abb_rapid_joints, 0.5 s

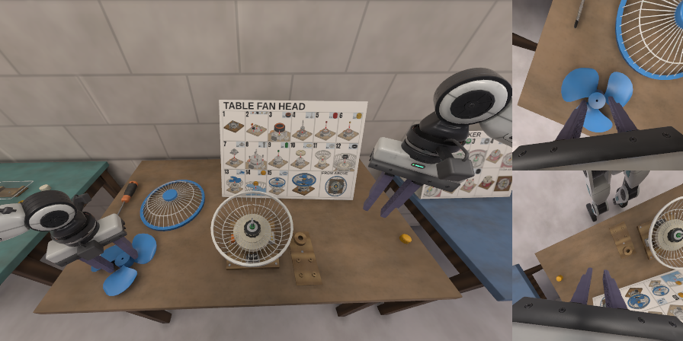R joints 81 66 -66 120 94 -105 86, 380 -300 228, 0 0 -100, 55 84 0, 26. L joints 89 79 -115 115 79 -67 -107, 355 385 35, 0 0 -100, 56 -83 0, 52. Torso joints 398. Base. Camera 153 -3 572, 73 -3 -68, -4 -100 0
T_ROB_R: MoveAbsJ [80.6,66.5,-66.1,119.5,94.4,-105.3,85.9], vmax, fine, tool0;
T_ROB_R: g_MoveTo 26.0;
T_ROB_L: MoveAbsJ [89.3,78.7,-114.5,115.2,78.5,-67.5,-107.4], vmax, fine, tool0;
T_ROB_L: g_MoveTo 51.7;
Set_torso [397.7];
Set_base [0.0,0.0,0.0];

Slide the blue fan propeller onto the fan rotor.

T_ROB_L: MoveAbsJ [89.2,78.7,-114.5,115.2,78.5,-67.5,-107.8], vmax, fine, tool0;
T_ROB_L: g_MoveTo 0.0;
